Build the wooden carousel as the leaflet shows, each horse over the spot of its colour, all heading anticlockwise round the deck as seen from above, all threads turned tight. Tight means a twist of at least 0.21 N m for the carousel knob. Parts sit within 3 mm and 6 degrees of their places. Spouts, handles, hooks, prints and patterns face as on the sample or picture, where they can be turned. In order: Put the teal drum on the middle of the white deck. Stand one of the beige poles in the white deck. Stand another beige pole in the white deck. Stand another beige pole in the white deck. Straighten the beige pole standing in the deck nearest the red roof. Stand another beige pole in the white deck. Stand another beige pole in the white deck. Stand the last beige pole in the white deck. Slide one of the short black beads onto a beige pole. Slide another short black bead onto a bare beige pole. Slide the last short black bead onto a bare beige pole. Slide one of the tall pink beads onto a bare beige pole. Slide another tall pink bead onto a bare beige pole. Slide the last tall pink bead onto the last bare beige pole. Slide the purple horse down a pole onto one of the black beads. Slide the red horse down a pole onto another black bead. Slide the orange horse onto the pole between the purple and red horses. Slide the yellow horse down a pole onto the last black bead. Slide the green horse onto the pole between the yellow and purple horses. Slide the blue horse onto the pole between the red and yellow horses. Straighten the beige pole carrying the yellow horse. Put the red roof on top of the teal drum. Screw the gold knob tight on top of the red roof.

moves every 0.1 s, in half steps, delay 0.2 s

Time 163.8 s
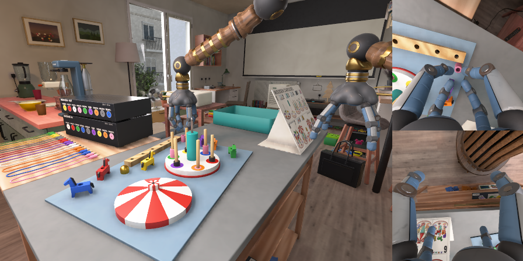C516 R630554420500600500400500498195t500390679i609500679m500609679r391500679e663511324 L485565489500600499450501586032t500526679i526500679m500474679r473500679e562445440

hold
hold
hold
L500510496
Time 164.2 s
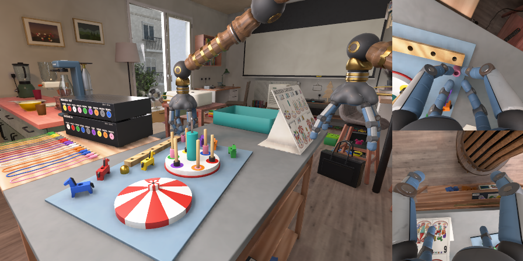C516 R630554419500600500400500498195t500390679i609500679m500609679r391500679e663511324 L485570490500600500449500586032t500526679i526500679m500474679r473500679e561447439

L500522494
L500526492
L502520496
L502510496
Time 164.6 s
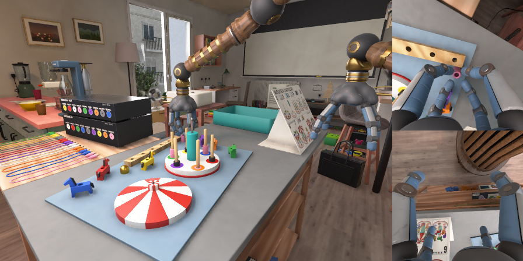C516 R630554419500600500400500498195t500390679i609500679m500609679r391500679e663511324 L485572490500600500449500586032t500526679i526500679m500474679r473500679e560449438

hold
hold
Lt500502501
Lt500499501i496500500m500503500r503500500
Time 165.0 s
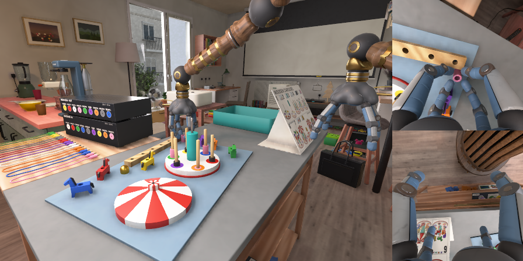C516 R630554419500600500400500498195t500390679i609500679m500609679r391500679e663511324 L485575490500600500449499586032t500525678i526500679m500474679r473500679e558451437

L502500498t500497501i494500500m500505500r506500500
Lt500496501m500505500
L504500496t500495500i494500499m500506499r506500499
Lt500495500i494500500m500506500r506500500
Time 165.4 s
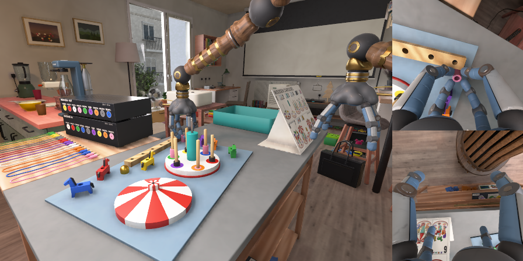C516 R630554419500600500400500498195t500390679i609500679m500609679r391500679e663511324 L485575490499600501449499586027t500523679i522500679m500477679r477500679e559451437

Lt500495500i494500500m500505500r506500500
Lt500498499i496500498m500503498r503500498
L504498496t500495496i491500494m500509494r509500494
L504482496t500491494i486500490m500514491r514500491
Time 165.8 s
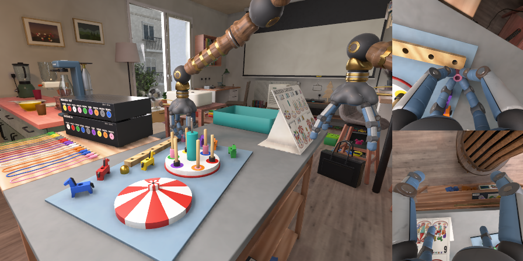C516 R630554419500600500400500498195t500390679i609500679m500609679r391500679e663511324 L485575490499600501449499586020t500520680i519500680m500480680r480500680e559451437

L502458496i485500491m500514492
L504428492i486500492e527458521
L507412482500498500500r514499492e535442527
L511406466498494500500e545440524
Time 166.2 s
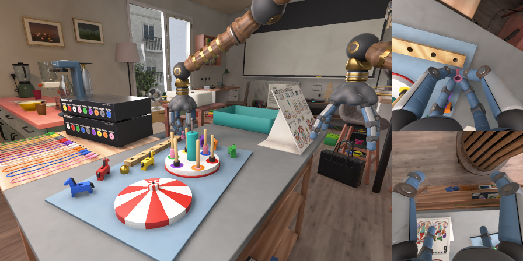C516 R630554420500600500400500498195t500390679i609500679m500609679r391500679e663512324 L485569490500600500449500586018t500519678i517500678m500482678r481501679e561449439

L514414445498490500500e551446520
L515428425498486500500e553452514
L519440411498484498500e552460508
L520448405498484498500e544464506
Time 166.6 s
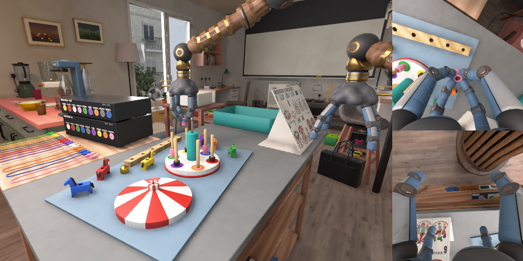C516 R630554419500600500400500498195t500390679i609500679m500609679r391500679e663512324 L487550481499600501445499583018t500519678i517500678m500482678r481500678e573435444

L522454401498482500500e540468505
L522456399498482500500e536470503
L522458399498482498500e532474501
L522456399496482498500e526474501
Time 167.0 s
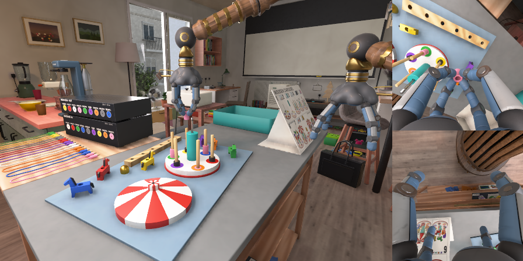C516 R630554419500600500400500498195t500390679i609500679m500609679r391500679e663512324 L491540461499600501434499576018t500519678i517500678m500482678r481500678e584426446

L522456399496482500500e520470501
L524456399498482500500
L522456399498482498500
L522458399498482498500
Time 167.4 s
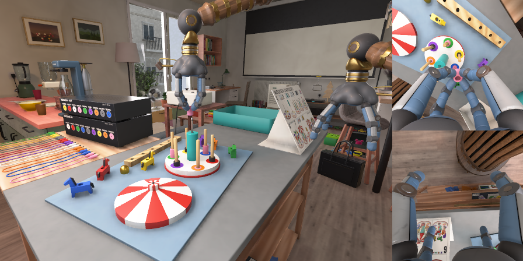C516 R630554419500600500400500498195t500390679i609500679m500609679r391500679e663512324 L496530439499600501425499566018t500519678i517500678m500482678r481500678e591419446

L522468399498482498500e498482502
L522496403498482498500e490498502
L519530413498484500500
L512566444498490500500
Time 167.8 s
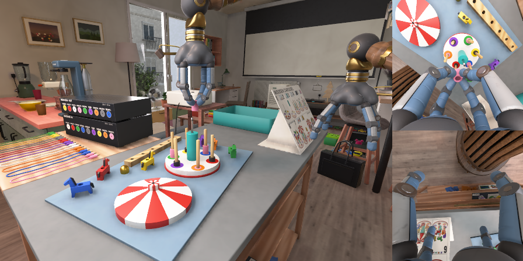C516 R630554419500600500400500498195t500390679i609500679m500609679r391500679e663511324 L500523418500600501417499555018t500519678i517500678m500482678r481500678e593414446

L507586474
L504574492
L504550496500498500500
L504524498
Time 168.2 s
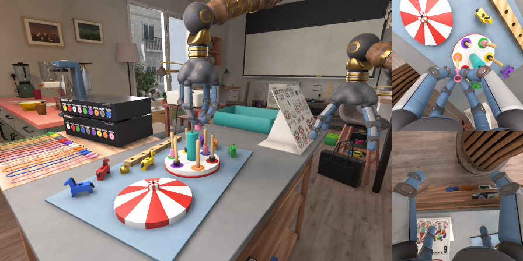C516 R630554419500600500400500498195t500390679i609500679m500609679r391500679e663512324 L502538408500600500413500550018t500519678i517500678m500482678r481500678e589424446

hold
hold
hold
L500502498
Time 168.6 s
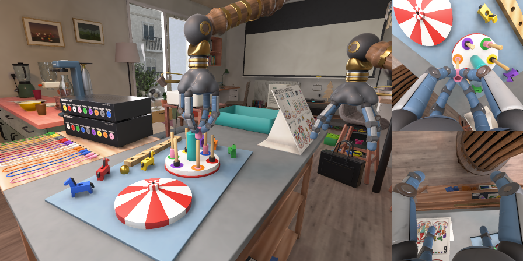C516 R630554419500600500400500498195t500390679i609500679m500609679r391500679e663512324 L502543408500600500413500549018t500519678i517500678m500482678r481500678e589428445

L500506498
L500508498i487500493r514500492
L502508498
L502508498
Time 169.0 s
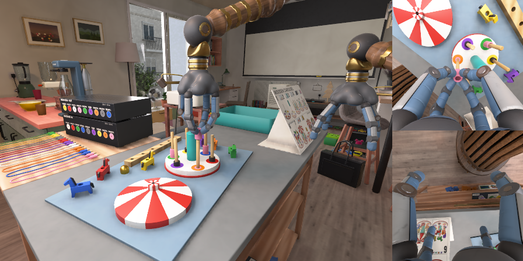C516 R630554419500600500400500498195t500390679i609500679m500609679r391500679e663512324 L502544408500600500413500549018t500519678i517500678m500482678r481500678e588429445

L502508498
hold
hold
hold
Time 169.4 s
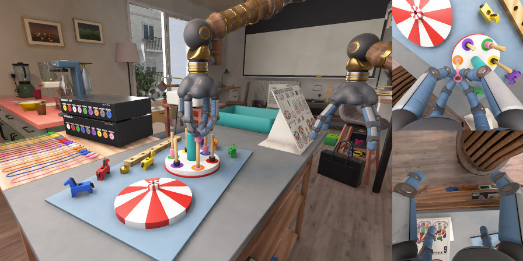C516 R630554419500600500400500498195t500390679i609500679m500609679r391500679e663512324 L502546408500600500413500549018t500519678i518500678m500482678r481501678e588430445

L500508498
L500520498
L500536496
L500548496
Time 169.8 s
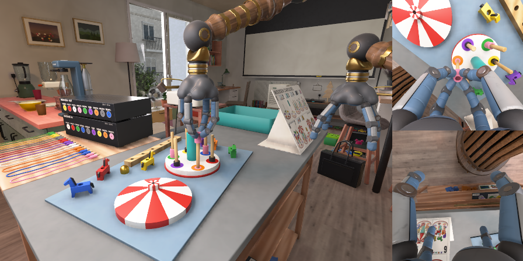C516 R630554419500600500400500498195t500390679i609500679m500609679r391500679e663512324 L502548408500600500413500549018t500519678i518500678m500482678r481501678e588431444

L502556498
L502558498
L502554498
L504548498
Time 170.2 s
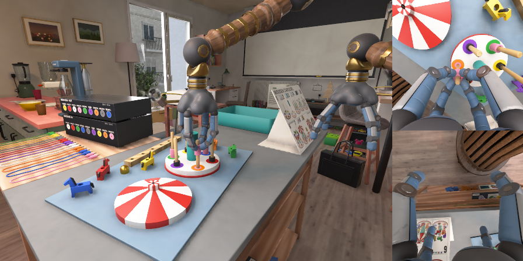C516 R630554419500600500400500498195t500390679i609500679m500609679r391500679e663512324 L501558407500600500413500549018t500519678i518500678m500482678r481501678e586438443

L502534498
L502520498
L502508498
hold
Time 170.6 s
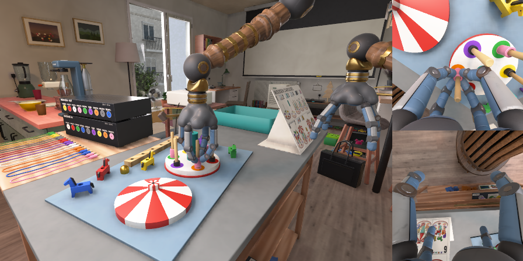C516 R630554419500600500400500498195t500390679i609500679m500609679r391500679e663512324 L501568407500600500413500549018t500519678i518500678m500482678r481501678e584444441

L502498498
hold
Lt500493497i490500495m499510495r511500494
Lt500498499i497500498m500503498r504500498
Lt500501500i501500500m500499500r499500500
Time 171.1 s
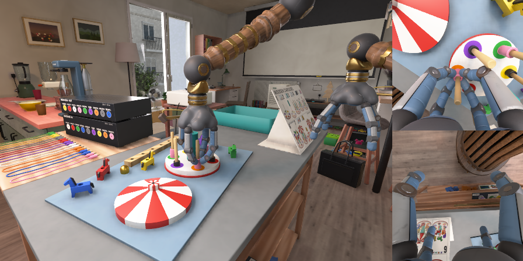C516 R630554419500600500400500498195t500390679i609500679m500609679r391500679e663512324 L501570407500600500413500549018t500519678i518500678m500482678r481501678e584445440

Lt500501500i501500500m500499500r499500500
Lt500502500i502500500m500498500r498500500
Lt500502500i502500500m500498500r498500500
Lt500504500i504500500m500497500r496500500
Lt500503500i504500500m500497500
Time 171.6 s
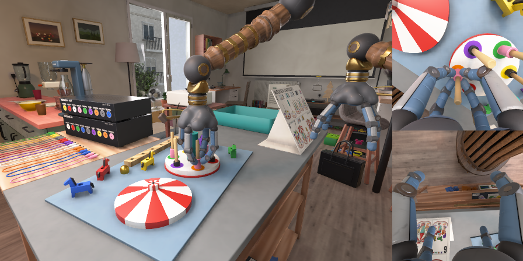C516 R630554419500600500400500498195t500390679i609500679m500609679r391500679e663512324 L501570407500600500413500549022t500521679i520500679m500480678r479501679e584445440

Li504500500m500497500
Lt500501500
hold
L504492500
